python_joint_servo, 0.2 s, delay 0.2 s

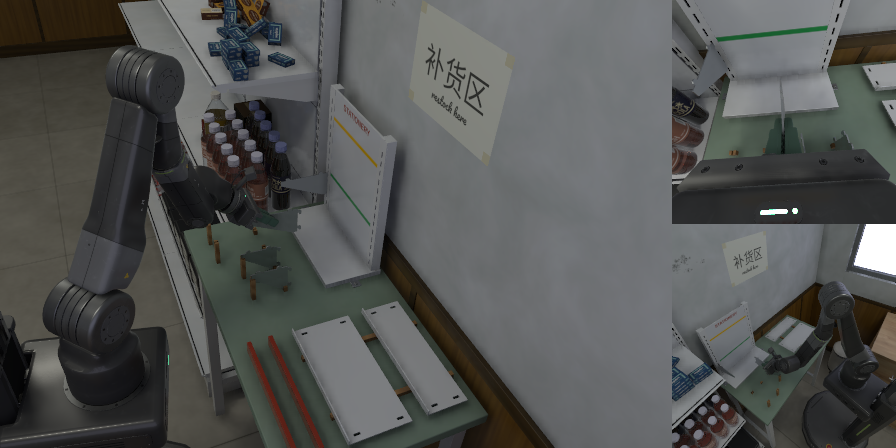R joints -53 39 117 -118 34 -28, 433 366 959, 74 17 -65, 22 -98 0, 2. Torso joints 482. Base. Camera 305 -817 1884, 19 76 -62, 98 -20 6
arm.servo_j([-0.927, 0.676, 2.039, -2.061, 0.594, -0.496])
arm.gripper.move(0.002)
torso.move(0.482)
base.move(0.000, 0.000, 0.000)

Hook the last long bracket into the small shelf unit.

arm.servo_j([-0.638, 0.675, 2.018, -2.422, 0.493, -0.384])
arm.gripper.move(0.000)
